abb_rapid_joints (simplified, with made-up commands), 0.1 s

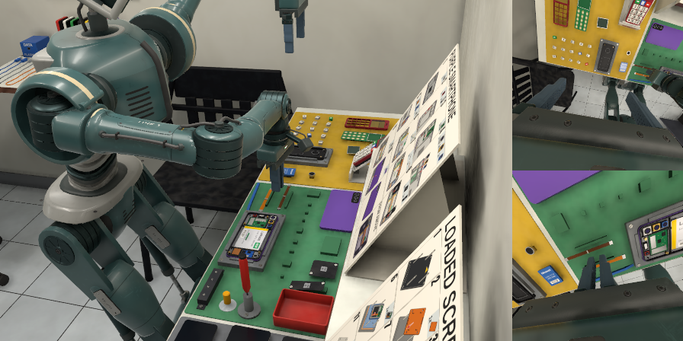R joints 83 1 -98 90 -96 82 -81, 375 81 48, -1 -1 -100, -15 -99 1, 9. L joints -12 122 30 110 125 -92 33, 365 338 320, 0 0 -100, 0 -100 0, 110. Torso joints 367. Base. Camera 698 -992 759, -28 81 -51, 95 29 -7
T_ROB_R: MoveAbsJ [83.3,0.9,-98.2,90.2,-96.4,82.2,-81.4], v10, fine, tool0;
T_ROB_R: g_MoveTo 8.8;
T_ROB_L: MoveAbsJ [-12.4,122.3,30.1,110.1,124.6,-92.0,32.9], v10, fine, tool0;
T_ROB_L: g_MoveTo 110.0;
Set_torso [367.2];
Set_base [0.0,0.0,0.0];

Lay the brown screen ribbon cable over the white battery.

T_ROB_R: MoveAbsJ [82.4,-2.2,-98.9,86.1,-96.7,81.4,-89.1], v200, fine, tool0;
T_ROB_R: g_MoveTo 9.4;
Set_base [-0.1,0.0,0.0];
